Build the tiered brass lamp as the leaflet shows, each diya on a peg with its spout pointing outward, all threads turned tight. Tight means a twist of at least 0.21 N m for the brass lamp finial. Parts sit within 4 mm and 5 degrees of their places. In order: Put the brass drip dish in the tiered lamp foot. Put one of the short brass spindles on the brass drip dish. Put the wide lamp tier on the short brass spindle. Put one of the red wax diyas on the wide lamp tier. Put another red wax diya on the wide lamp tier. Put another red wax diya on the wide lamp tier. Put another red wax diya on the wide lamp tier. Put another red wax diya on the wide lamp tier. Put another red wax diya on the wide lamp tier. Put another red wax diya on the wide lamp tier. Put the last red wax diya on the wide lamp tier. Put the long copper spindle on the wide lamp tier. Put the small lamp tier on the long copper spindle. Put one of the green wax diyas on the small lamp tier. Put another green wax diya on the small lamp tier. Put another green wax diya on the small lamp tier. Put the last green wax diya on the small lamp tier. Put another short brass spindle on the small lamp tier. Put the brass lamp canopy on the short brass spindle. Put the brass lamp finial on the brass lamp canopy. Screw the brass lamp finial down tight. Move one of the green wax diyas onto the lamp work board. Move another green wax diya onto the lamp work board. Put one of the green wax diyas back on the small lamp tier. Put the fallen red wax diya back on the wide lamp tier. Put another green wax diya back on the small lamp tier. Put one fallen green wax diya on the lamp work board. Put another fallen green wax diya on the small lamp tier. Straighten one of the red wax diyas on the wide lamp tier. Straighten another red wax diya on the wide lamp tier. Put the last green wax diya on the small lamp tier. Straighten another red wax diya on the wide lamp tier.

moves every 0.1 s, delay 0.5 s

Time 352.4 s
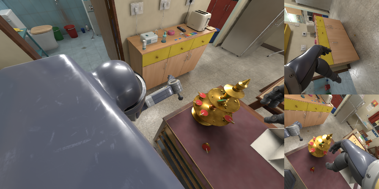C555 R582554275500600500560500580042t515518625i524575625m506575625r490541566l479539560e606534193 L549649380454576545430500429096t515512623i521394624m504394625r487393622l472396602e484628309 E562555

L493509501500482500500
L492508501500481500500
L491508501500481500500
L491508502500481500500
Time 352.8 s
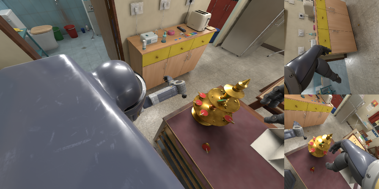C555 R582554275500600500560500580042t515518625i524575625m506575625r490541566l479539560e606534193 L545653380443576530453500411096t515512623i521394624m504394625r487393622l472396602e490626314 E562555

L492508502500481500500
L492508502500481500500
L491508502500481500500
L491508501500481499500
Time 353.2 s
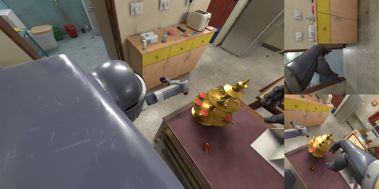C555 R582554275500600500560500580042t515518625i524575625m506575625r490541566l479539560e606534193 L542658380437576513480500402096t515512623i521394624m504394625r487393622l472396602e496623318 E562555

L491508501501482499500
L491508501501482500500
L493506501500485500500
L495504500500489500500
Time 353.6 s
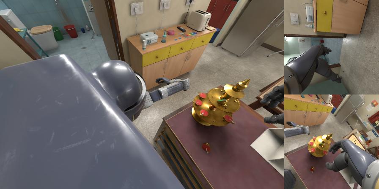C555 R582554275500600500560500580042t515518625i524575625m506575625r490541566l479539560e606534193 L538662381436576494509500400096t515512623i521394624m504394625r487393622l472396602e503619322 E562555

L497502500
L498500499500499500500
L499499499
hold
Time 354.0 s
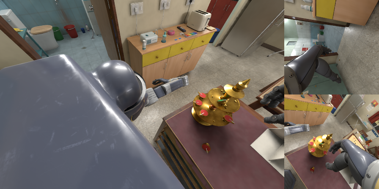C555 R582554275500600500560500580042t515518625i524575625m506575625r490541566l479539560e606534193 L535666381440577477537501407096t515512623i521394624m504394625r487393622l472396602e510615325 E562555

E499500
E486499
E461497
E430495
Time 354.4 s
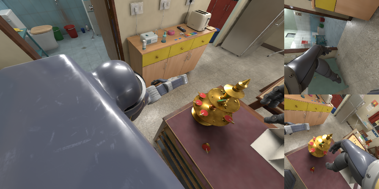C555 R582554275500600500560500580042t515518625i524575625m506575625r490541566l479539560e606534193 L534667381443577471546500411096t515512623i521394624m504394625r487393622l472396602e513612326 E562555

E398494
E372492
E353491
E344490
E344491
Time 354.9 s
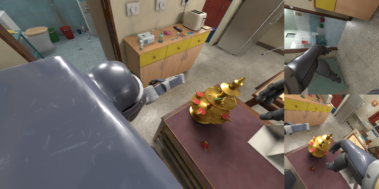C555 R577555282500600500553500585042t515518625i524575625m506575625r490541566l479539560e609534203 L520667383446577466554500416096t515512623i521394624m504394625r487393622l472396602e504613327 E557555

E354491
E374493
E401494
E434496
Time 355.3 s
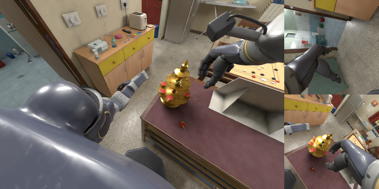C553 R539555314500600500500500600042t515518625i524575625m506575625r490541566l479539560e608534264 L437668371472577442590500456096t515512623i521394624m504394625r487393622l472396602e454613314 E525553

hold
hold
hold
hold
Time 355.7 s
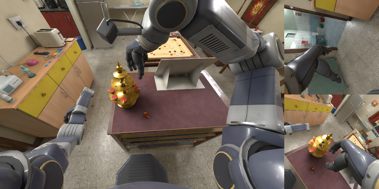C551 R484556321500600500442500582042t515518625i524575625m506575625r490541566l479539560e569535320 L368669308510577436599500516096t515512623i521394624m504394625r487393622l472396602e414614271 E490551

hold
hold
hold
Rt500499500i499502501
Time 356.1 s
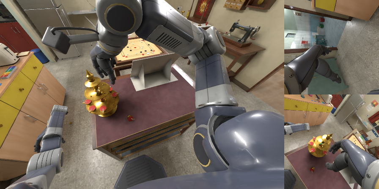C550 R469556317500600500430500571042t515518625i524575625m506575625r490541566l479539560e553535330 L357669285521577439595500533096t515512623i521394624m504394625r487393622l472396602e408614256 E480550

Rt500493501i498509502m499491497
Rt500482501i496520501m499478480
Rt500474499i495526498m499470461
Rt500476497i494521497m500478455
Rt500485497i495512497m501490472
Rm501499487
Rm501500495
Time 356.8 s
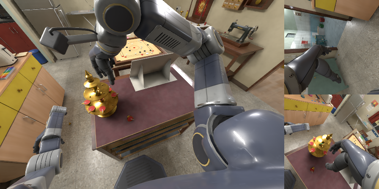C550 R469556317500600500429500571048t515512626i522584627m506565620r490541566l479539560e553535330 L357669284521577439594500533096t515512623i521394624m504394625r487393622l472396602e408614256 E480550

hold
R501500499t500508502i499492502
R499504502498502502500t500517502i499482502
R497509506496505505500
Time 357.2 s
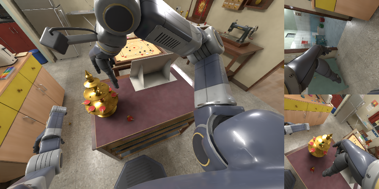C550 R469556317500600500429500571070t515489623i516605624m506543578r490541566l479539560e553535330 L357669284521577439594500533096t515512623i521394624m504394625r487393622l472396602e408614256 E480550

R495514511493509508500t500512500i500488500
R494517513492511510500t500509500i500490500e510520504
R494519514492512511500t500510500i500489500e511521503
R494519513492512512500t500511500i500489500
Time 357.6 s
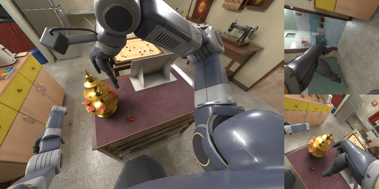C550 R468556317500600499429500571066t515491624i515602625m506544574r490541566l479539560e553535330 L357669284521577439594500533096t515512623i521394624m504394625r487393622l472396602e408614256 E480550

R493519513492512512500t500509500i500495500
R493519513493512512500t500498500
R493519513494513513500t500506499i501489498m500500499r500500499l500500499
R493520513495513513500t500501500i500497500m499500500r499500500l500499500
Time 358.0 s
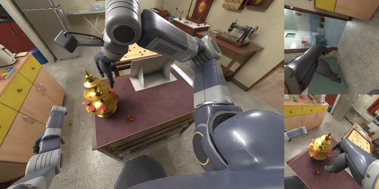C550 R465563322487599490440500580040t515508625i515584626m506544574r490541566l479539560e555542331 L357669284521577439594500533096t515512623i521394624m504394625r487393622l472396602e408614256 E480550

R492521512495512513500t500504500
R491522512496512513500t500502500m500500501r500500501e505529497
R490522510497511512500e503527497
R489522508497509511500e499525496
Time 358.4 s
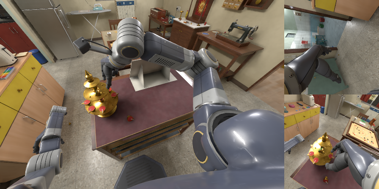C550 R460572329464592483458500591029t515515625i515575625m507543574r490540566l479539560e560556332 L357669284521577439594500533096t515512623i521394624m504394625r487393622l472396602e408614256 E480550

R488522504498507508500l500501500e495523497
R487520501499504505500e492517498
R492513499500502502500
R498504499
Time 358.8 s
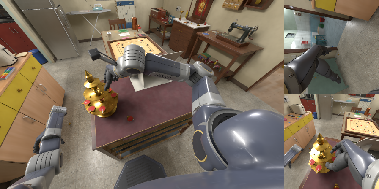C550 R456581334446583485473500596024t515519625i515573626m506543574r490540566l479539560e562566332 L357669284521576439594500533096t515512623i521394624m504394625r487393622l472396602e408614256 E480550

hold
hold
R496505499
R491512499
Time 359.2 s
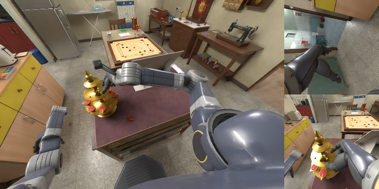C550 R450589336437577488481500598023t515520624i515573626m506543574r490540566l479539560e561575331 L357669284521577439594500533096t515512623i521394624m504394625r487393622l472396602e408614256 E480550

R490514498
R492512498
R494509498
R495508498
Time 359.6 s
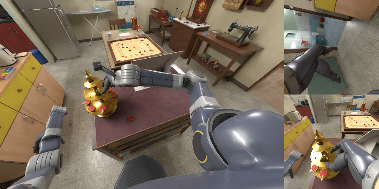C550 R450590336437577488482500598023t515520624i515573626m506543574r490540566l479539560e560576331 L357669284521577439594500533096t515512623i521394624m504394625r487393622l472396602e408614256 E480550

hold
hold
R501499499
Rt500505500i500494500
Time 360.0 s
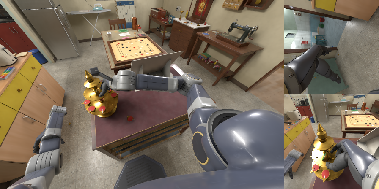C550 R445596335437577488482500598023t515520624i515573626m506543574r490540566l479539560e557579330 L357669284521577439594500533096t515512623i521394624m504394625r487393622l472396602e408614256 E480550

hold
Rt500505500i500494500
Rt500504500i500493500
Rt500504500i501494500
Rt500504500i501493500
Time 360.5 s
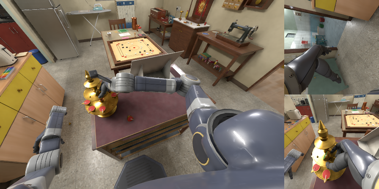C550 R444597335437577488482500598023t515520624i515573626m506543574r490540566l479539560e555580330 L357669284521577439594500533096t515512623i521394624m504394625r487393622l472396602e408614256 E480550

Rt500505500i501493500
Rt500505500i500493500
Rt500503499i500495498
Rt500509497i501490496m500500498r500500498l500500498
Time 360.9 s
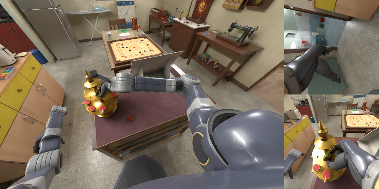C550 R444597335437577488482500598013t515526624i515565626m506543574r490540566l479539560e555580330 L357669284521577439594500533096t515512623i521394624m504394625r487393622l472396602e408614256 E480550

Rt501515495i503485494m500500497r500500497
Rt502517495l501500497
Rt501515496i502487496m500500497r500500497
Rt501509498i501492498m500500497r500500497l501501497
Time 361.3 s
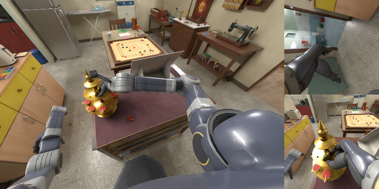C550 R444597335437577488482500598008t515529625i515561627m506543574r490540566l479539560e555580330 L357669284521577439594500533096t515512623i521394624m504394625r487393622l472396602e408614256 E480550

Rt501508498i501493498m500500497
Rm500500497r500500497l500500498
Rm500500497r500500497l500500498
Rm500500497l500500498
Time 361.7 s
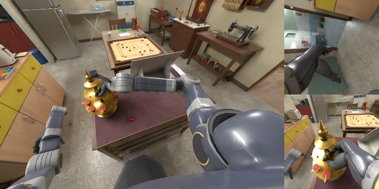C550 R444597335437577488482500598007t515529624i516559626m506544572r490540564l479539557e555580330 L357669284521577439594500533096t515512623i521394624m504394625r487393622l472396602e408614256 E480550

hold
R500500500m500501498r499501499l500501499
hold
R500500499
Rt501508498r500502499
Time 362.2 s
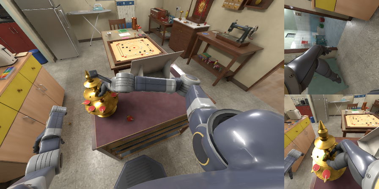C550 R444597335437577488482500598008t515529624i516560626m507544568r490540560l479540554e555580330 L357669284521577439594500533096t515512623i521394624m504394625r487393622l472396602e408614256 E480550

hold
hold
R501497498
R502494497
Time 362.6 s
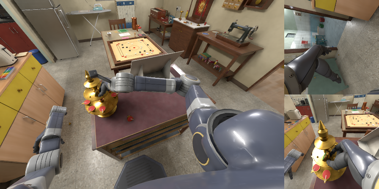C550 R444597335437577488482500598008t515529624i516560626m507545565r490541558l478541553e555580330 L357669284521577439594500533096t515512623i521394624m504394625r487393622l472396602e408614256 E480550

R504492494e502494502
R506491492
R505494494i500496499
Rt499502500i500497499m500500499l500500499
